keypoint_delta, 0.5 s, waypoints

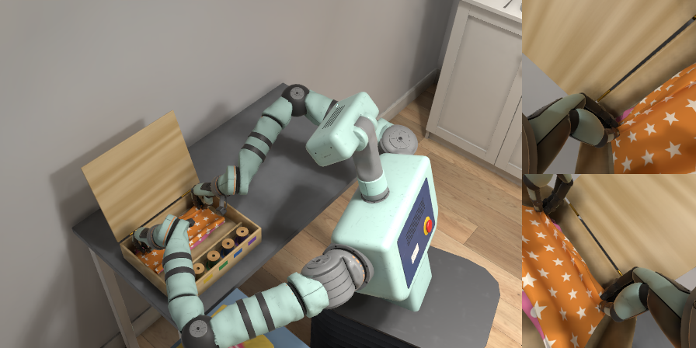R -188 1294 1101, -12 99 6, -87 -13 47, 0, tips 13 35 102, 17 45 104, 3 45 104. L -330 1293 949, -12 99 6, 87 14 -47, 0, tips 12 -34 103, 17 -44 104, 4 -44 104. Base. Camera 1332, -1 72 69, 100 1 0

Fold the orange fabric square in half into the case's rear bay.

R500487500547506475454492524t500472502i500526501m500527502 L500485499534505482465494520t501521501i501478500m499479501 B500500500
